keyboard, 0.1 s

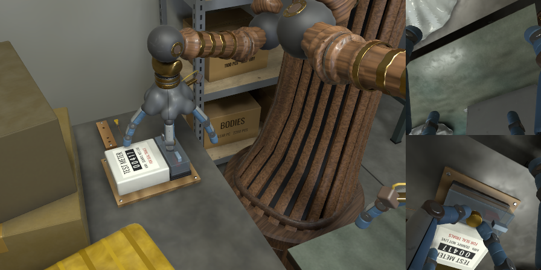R -78 707 829, 0 100 0, 7 0 -100, 21, tips 0 -19 178, 115 0 177, -1 22 178, -115 0 177. L 345 528 345, 0 100 0, -71 0 71, 195, tips 0 110 179, 110 0 179, 0 -110 179, -110 0 179. Camera 793, 1 64 77, 100 -1 0

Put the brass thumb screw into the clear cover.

R> f2 x15
